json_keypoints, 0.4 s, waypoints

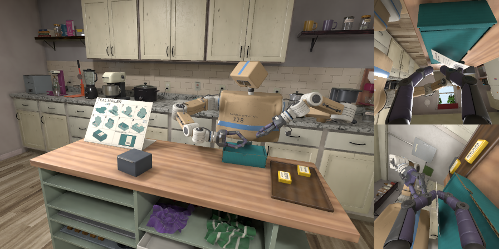R 444 -16 120, -18 98 -7, 39 1 -92, 0, tips 0 -6 145, 0 5 146. L 367 55 140, 1 -74 -67, 100 2 0, 13, tips 0 15 146, 0 -14 146. Base. Camera 1452 -41 468, -93 -26 -27, -28 96 3
{"right": {"points": [465.4, -134.1, 128.8, 439.8, -16.4, 129.6, 447.6, -16.3, 111.2], "thumb": [0.0, -5.5, 144.8], "index": [0.0, 4.8, 145.7]}, "left": {"points": [365.4, 144.3, 220.5, 383.3, 55.3, 140.4, 350.5, 54.8, 140.3], "thumb": [0.0, 15.1, 145.9], "index": [0.0, -14.4, 146.3]}, "base": [0.0, 0.0, 0.000]}

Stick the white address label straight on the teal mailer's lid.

{"right": {"points": [462.3, -134.1, 128.5, 436.9, -16.4, 124.3, 448.6, -16.2, 108.0], "thumb": [0.0, 17.2, 130.6], "index": [0.0, -29.4, 121.4]}, "left": {"points": [365.6, 112.3, 212.4, 384.0, 23.2, 132.4, 350.7, 22.6, 132.3], "thumb": [0.0, 15.4, 145.8], "index": [0.0, -14.7, 146.4]}}
